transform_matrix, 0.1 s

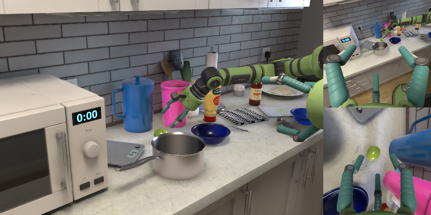R 510 -528 95, 59 -25 -77, 71 -30 64, 69. L 374 95 367, 32 -93 -18, -87 -36 32, 102. Camera 648 662 545, -8 -94 -32, -100 8 1
right matrix: 0.386 0.708 0.592 0.510 0.923 -0.297 -0.247 -0.528 0.001 0.641 -0.767 0.095; gripper: 0.069
left matrix: 0.368 -0.873 0.320 0.374 -0.056 -0.364 -0.930 0.095 0.928 0.324 -0.183 0.367; gripper: 0.102

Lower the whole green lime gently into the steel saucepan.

right matrix: 0.386 0.707 0.592 0.523 0.922 -0.297 -0.246 -0.533 0.002 0.641 -0.767 0.069
left matrix: 0.368 -0.873 0.320 0.374 -0.056 -0.364 -0.930 0.095 0.928 0.325 -0.183 0.367
